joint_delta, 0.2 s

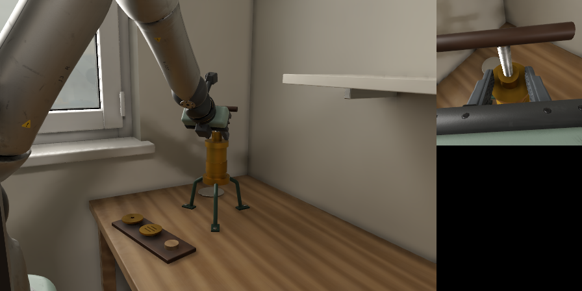R joints 122 29 64 117 55 -6 98, 303 -543 234, 54 -62 -58, -76 -65 0, 44. Torso joints 531. Base. Camera -499 -80 411, 84 -49 -22, -50 -86 2

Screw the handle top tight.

R533482524516501509507500 B500500500
